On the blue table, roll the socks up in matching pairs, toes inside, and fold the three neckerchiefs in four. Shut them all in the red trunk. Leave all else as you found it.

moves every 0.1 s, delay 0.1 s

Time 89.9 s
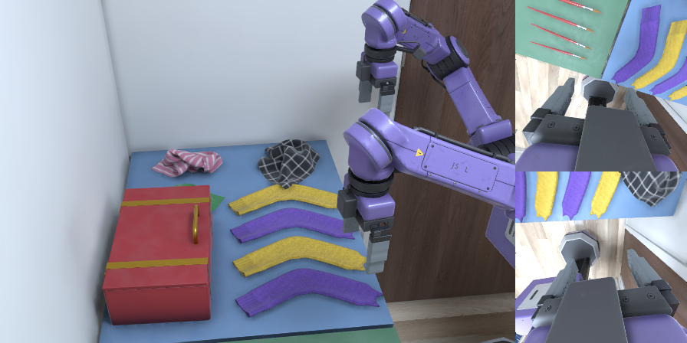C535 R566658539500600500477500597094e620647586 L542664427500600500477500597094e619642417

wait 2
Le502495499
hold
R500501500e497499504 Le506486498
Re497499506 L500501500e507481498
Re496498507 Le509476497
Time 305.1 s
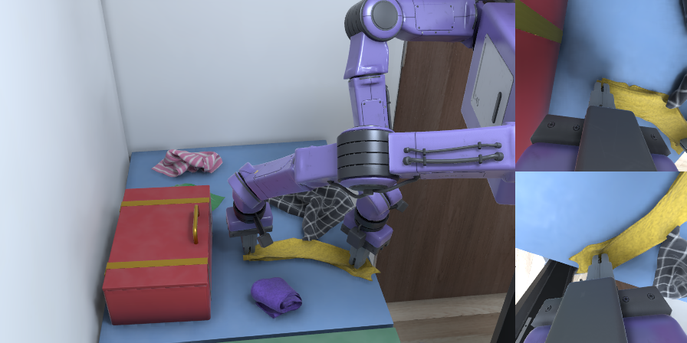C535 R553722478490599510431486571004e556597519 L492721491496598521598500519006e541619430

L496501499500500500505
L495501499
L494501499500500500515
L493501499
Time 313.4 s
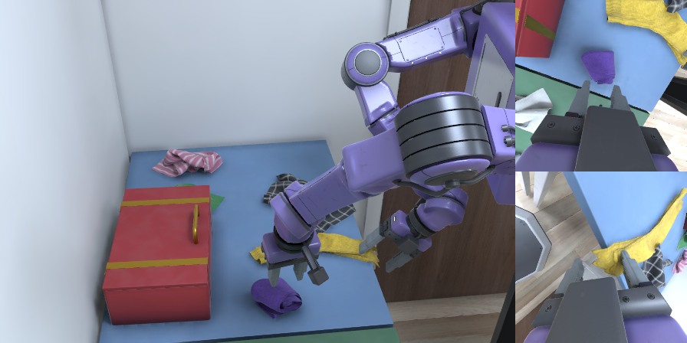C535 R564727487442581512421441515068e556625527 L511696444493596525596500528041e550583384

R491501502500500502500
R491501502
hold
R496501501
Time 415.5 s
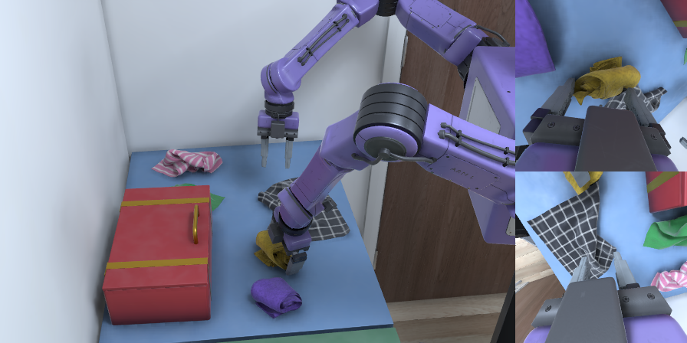C535 R509692533494598483400495508045e577602584 L512717485488593534468464588094e546599422

L498508503482500494500
L498507503483500494500e500513527
L499505502488500496500
L499502501493500498500
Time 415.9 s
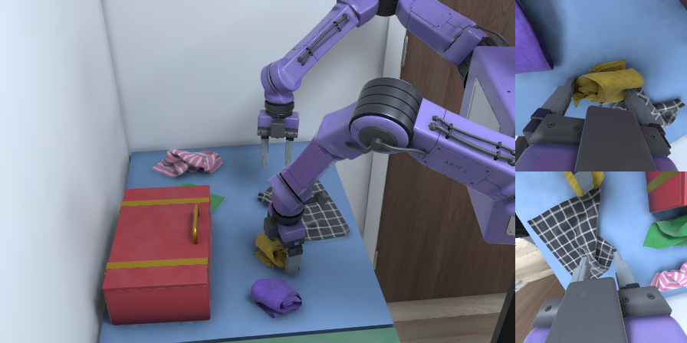C535 R509692533494598483400495508045e577602584 L511720486495599514466485593094e546602433

L500501500
hold
hold
hold
hold
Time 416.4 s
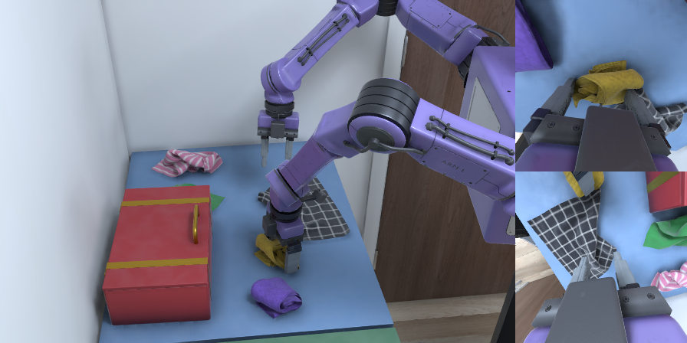C535 R509692533494598483400495508045e576602584 L511720486496599511466488593094e546603434

hold
L500500499500500500490
L500501499500500500490
hold
hold
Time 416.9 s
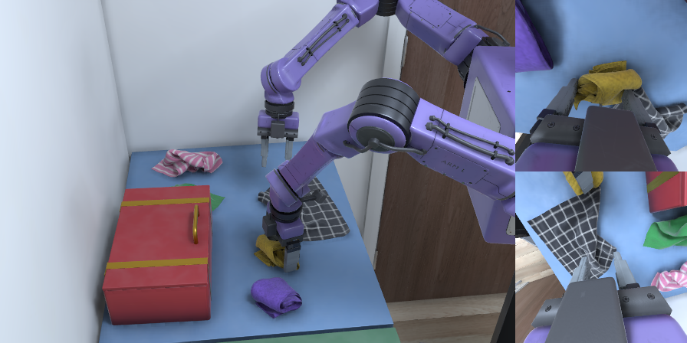C535 R509692533494598483400495508045e576602584 L511721486496599511466488593084e546603434

hold
L500500500500500500493
hold
hold
hold
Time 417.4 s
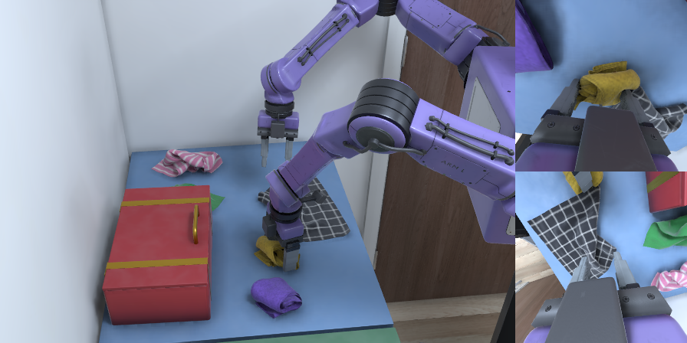C535 R509692533494598483400495508045e576602584 L511721486496599511466488593077e546603434

L501500500500500500492
hold
L500501499
hold
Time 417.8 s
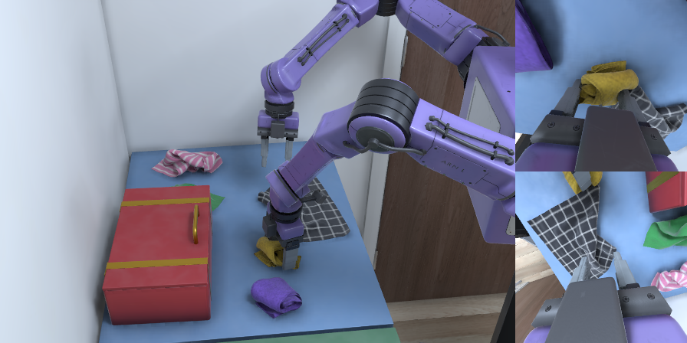C535 R509692533494598483400495508045e576602584 L511721486496599511466488593069e546603434

L500500499500500500493
L500500500
hold
hold
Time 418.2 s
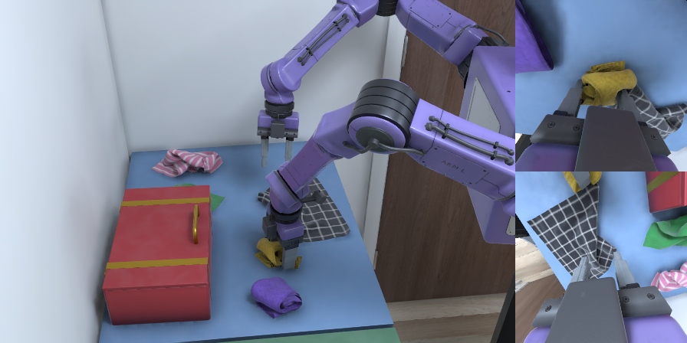C535 R509692533494598483400495508045e576602584 L511721486496599511466488593062e546603434

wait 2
L500500500500500500503
L502500500500500500490
L506500500500500500497
L510500500500500500493
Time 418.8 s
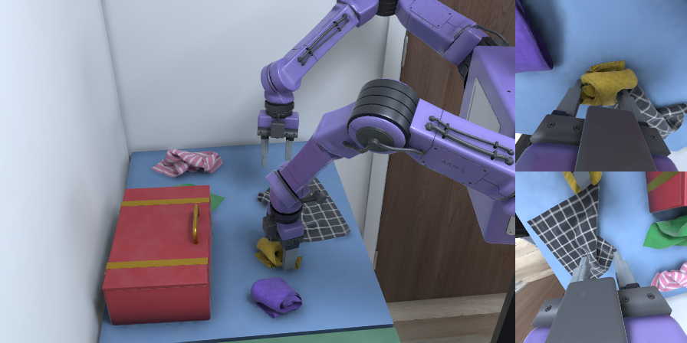C535 R509692533494598483400495508045e576602584 L512721486496599511466488593054e546603435

L512500501500500500506
L512500501500500500490
L513500501500500500497
L512499501
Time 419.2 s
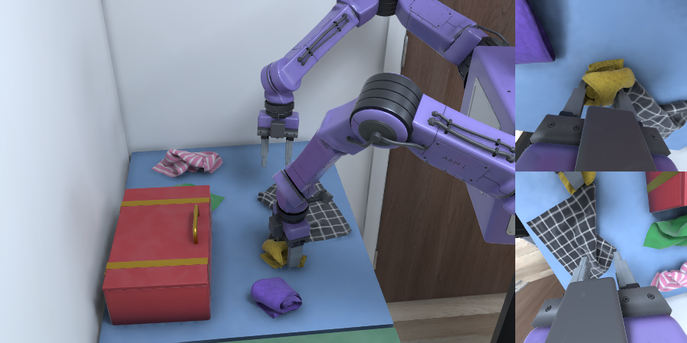C535 R509692533494598483400495508045e576602584 L515721486496599511466488593057e547601436

L513500502
L513500502500500500496
L513500502
L510500501
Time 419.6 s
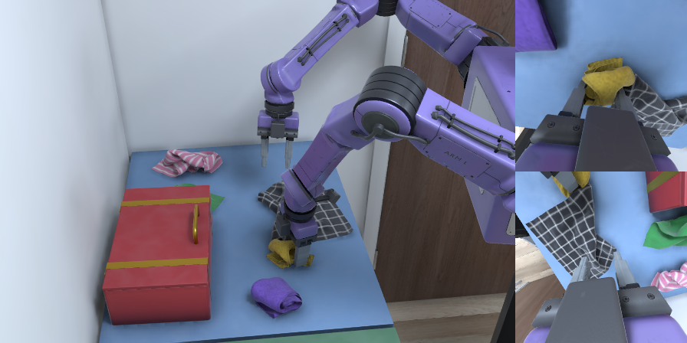C535 R509692533494598483400495508045e576602584 L519721486495599512466488593053e549599438

L507500500
hold
hold
hold
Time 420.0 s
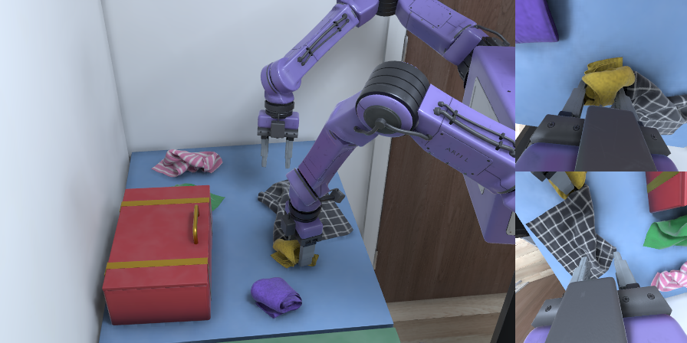C535 R509692533494598483400495508045e576602584 L521721486495599511466488593053e550598439

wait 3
L500499500500500500511
L500498500500500500521
L500497500
R501500501 L500495500
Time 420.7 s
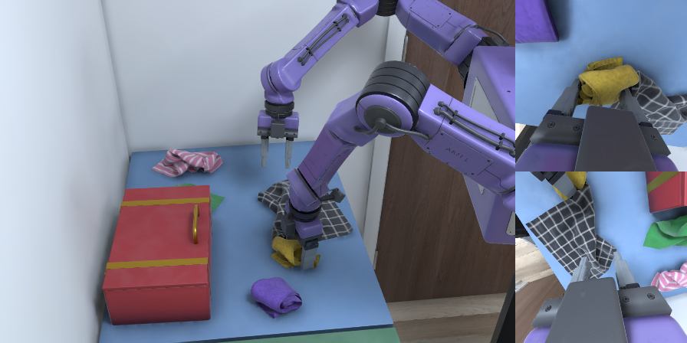C535 R509692533494598483400495508045e576602584 L521720486495599511466488593074e550598438

R505500504 L500484500
R509500508 L500473500500500500504
R512500511 L501463500
R514500513 L502461501500501500495e508478483
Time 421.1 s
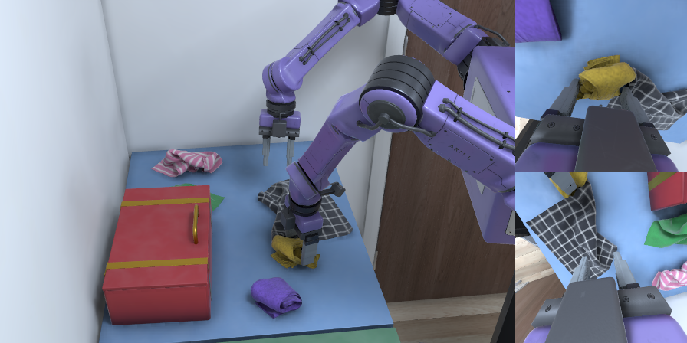C535 R511692535494598483400495508045e578602586 L521714486495599512466488593078e552593436

R514503514501498499500 L506470504499507499500e505485485
R514506514502496499500 L510483507499514499496
R513509515503494499500 L514493509498520499500
R513510516503494499497 L516497511499522500495
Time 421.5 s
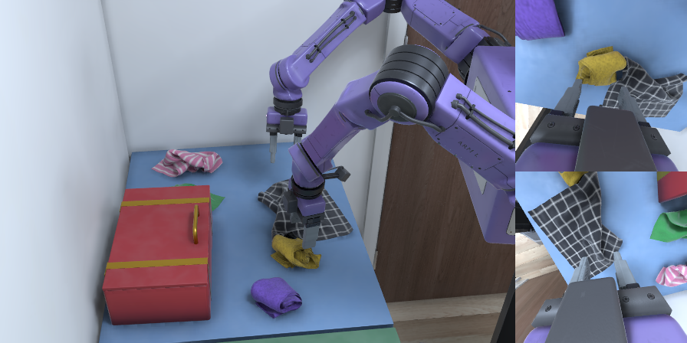C535 R515693539495599484400496505045e581602588 L523706488497599511474488596069e553590433

R512509516503494498500 L518498511498523500500
R512509516503494498500 L518498511499523500495
R513509515504493498500 L518498511498523500500
R513510515504493499500 L517498511499523500496
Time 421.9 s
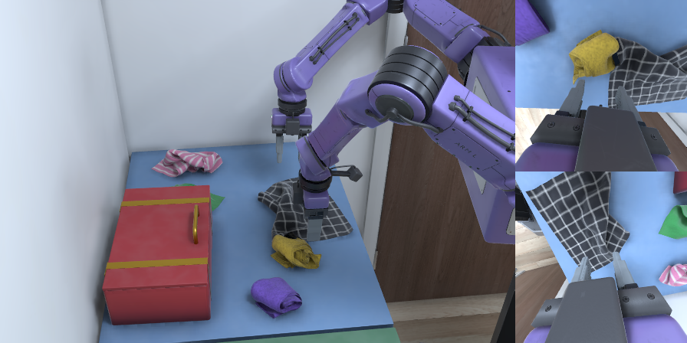C535 R519696545498599487400498497042e584603591 L529705492500600510502490600059e553590433

R512510515504493499500 L517498511498523500500
R512510516503494499497 L518498511499523500495e497505501
R513510516503494498500 L517498511498523500500e497505501
R512509515503494499500 L517499511499523500500e496507502
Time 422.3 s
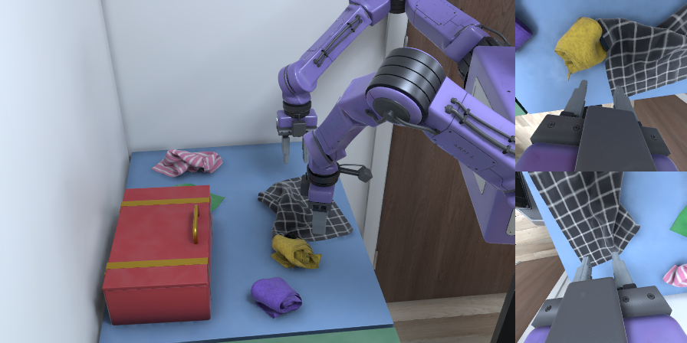C535 R523700550500600491401499490039e586604593 L535705495502600508527492596050e552591434

R510510513503494499500 L515502509498523500500e497507504
R508511511503495500500 L513505508499522501495e497508505
R507512509502495500500 L512507507499522501500e497509506
R506512508502496500497 L511508507499522501497e497509506
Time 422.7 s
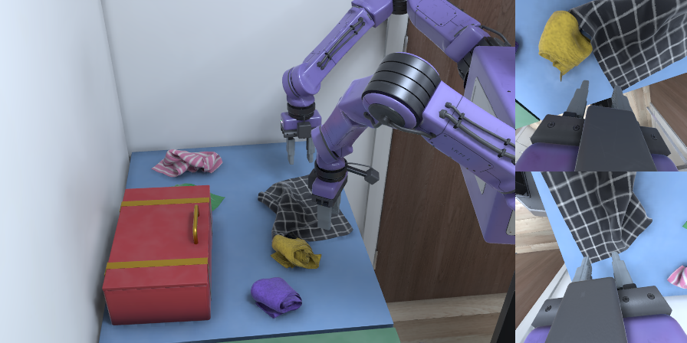C535 R526703554501600494401500484039e588606595 L539706498503600506550494586045e551594435

R506511508502496500500 L511508507499522501500e497509507
R506512508502496500496 L511508507499521502500e497509507
R506512508502495500500 L511508507499521502500
R506512508502496501500 L511509506499521502495
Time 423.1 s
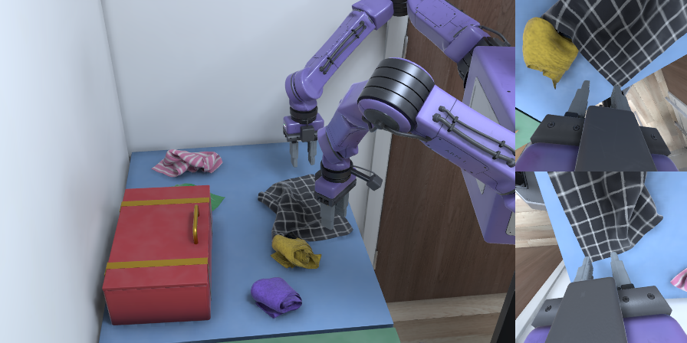C535 R528707556501600496402500479035e588607596 L542709500502600504569496572042e550597437

R506512508502496501500 L510509507499522501500
R506511507502496501500e503509505 L510509507499522501500
R506512507502495500500e503508505 L510508507499522501500
R506512507501495500496e503506504 L510508507499522502495
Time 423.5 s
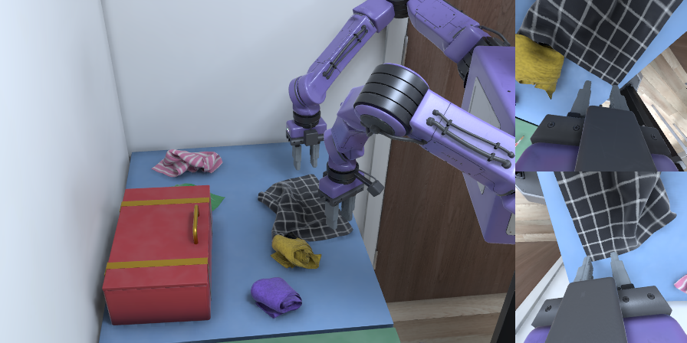C535 R530710559500600498403500475035e589609597 L546711503502600502585498553037e549600440

R506512508501496500500e502505503 L511509507498522502500
R505511508502496501500e502505503 L510508506498521502500
R504508506 L508506504499515501500
hold
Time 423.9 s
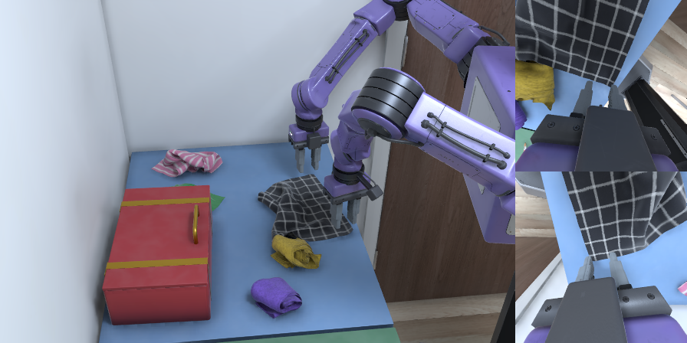C535 R532714561500600500405500470031e590611598 L549714505500600500595500532032e549602442

L502501501
hold
hold
hold
hold
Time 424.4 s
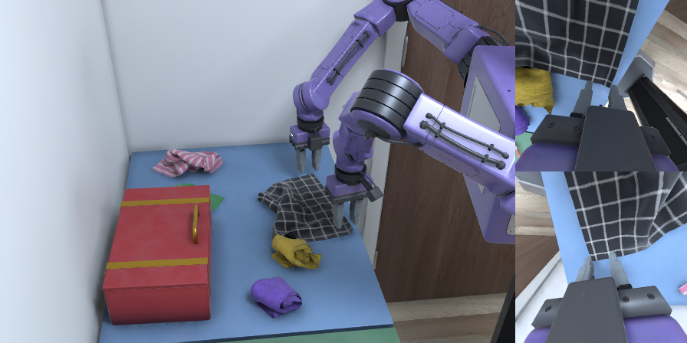C535 R532715561500600500405500470031e590611598 L549714505500600500595500530032e549603443

Re497494496
R500500499e492483489
Re487473481
Re483467474
Re482466470
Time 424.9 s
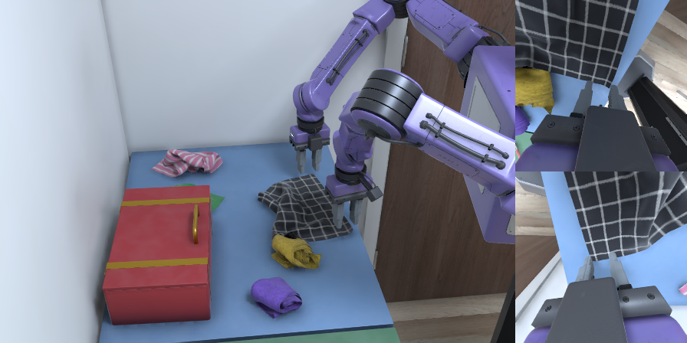C535 R532715561500600500405500470031e586605594 L549714505500600500595500530032e549603443

Re483469469
Re488478476
R500499501
R500499501
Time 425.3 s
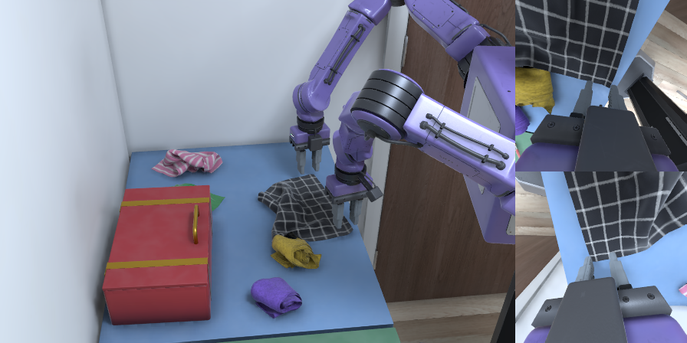C535 R532715561500600500405500470031e582597586 L549714505500600500595500530032e549603443

hold
hold
hold
R500505500 L499505500
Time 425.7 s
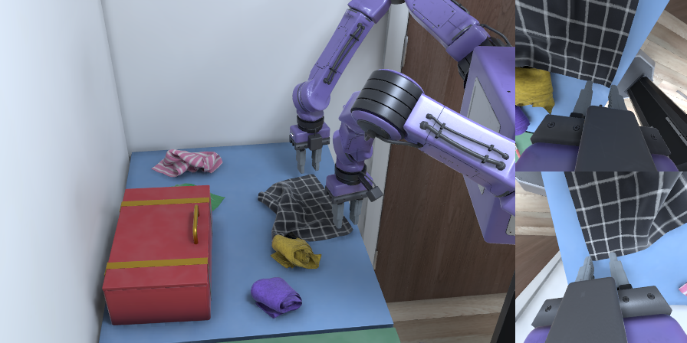C535 R532714561500600500405500470031e582596585 L549714505500600500595500530032e549603443

R501510500 L499510502
R501515500 L499515503
R501516500 L499516504
R501517500 L498516503
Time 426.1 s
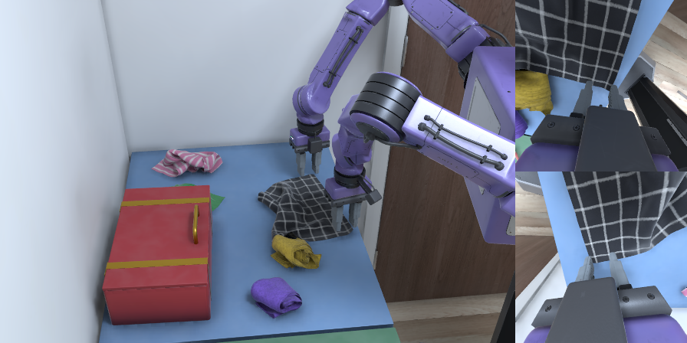C535 R532718561500600500405500470031e580598585 L549718506500600500595500530032e549605444

R501515500 L498515503
R501511500 L499511502
hold
hold
